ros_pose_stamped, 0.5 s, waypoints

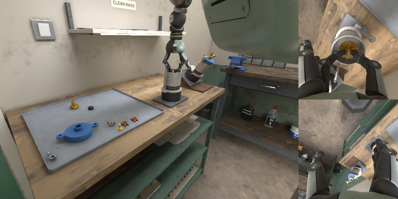R 449 -184 362, 0 0 -100, 0 100 0, 126, tips 0 -75 145, 23 74 147, 0 74 147, -23 74 147. L 618 78 174, -1 0 -100, 28 96 0, 14, tips 0 18 145, 23 -93 137, 0 -14 147, -23 -85 142. Base. Camera -153 219 343, 92 -2 -40, -2 -100 2
right_pose: {position: {x: 0.4490, y: -0.1844, z: 0.3622}, orientation: {x: 0.000, y: -1.000, z: -0.001, w: 0.001}}
right_gripper: {position: 0.1261}
right_thumb: {thumb_x: 0.0000, thumb_y: -0.0753, thumb_z: 0.1451}
right_index: {index_x: 0.0230, index_y: 0.0736, index_z: 0.1467}
right_middle: {middle_x: 0.0000, middle_y: 0.0736, middle_z: 0.1467}
right_ring: {ring_x: -0.0230, ring_y: 0.0736, ring_z: 0.1467}
left_pose: {position: {x: 0.6182, y: 0.0783, z: 0.1745}, orientation: {x: -0.141, y: -0.990, z: -0.001, w: 0.003}}
left_gripper: {position: 0.0137}
left_thumb: {thumb_x: 0.0000, thumb_y: 0.0176, thumb_z: 0.1449}
left_index: {index_x: 0.0230, index_y: -0.0927, index_z: 0.1374}
left_middle: {middle_x: 0.0000, middle_y: -0.0138, middle_z: 0.1466}
left_ring: {ring_x: -0.0230, ring_y: -0.0852, ring_z: 0.1417}
base: {forward: 0.0000, left: 0.0000, turn_left: 0.000}

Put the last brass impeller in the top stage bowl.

right_pose: {position: {x: 0.4494, y: -0.1843, z: 0.3618}, orientation: {x: 0.000, y: -1.000, z: 0.000, w: 0.001}}
left_pose: {position: {x: 0.6181, y: 0.0782, z: 0.1746}, orientation: {x: -0.126, y: -0.992, z: -0.001, w: 0.005}}
left_gripper: {position: 0.0175}
left_thumb: {thumb_x: 0.0000, thumb_y: 0.0197, thumb_z: 0.1453}
left_index: {index_x: 0.0230, index_y: -0.0936, index_z: 0.1369}
left_middle: {middle_x: 0.0000, middle_y: -0.0163, middle_z: 0.1470}
left_ring: {ring_x: -0.0230, ring_y: -0.0865, ring_z: 0.1409}
base: {forward: 0.0001, left: 0.0000, turn_left: 0.000}
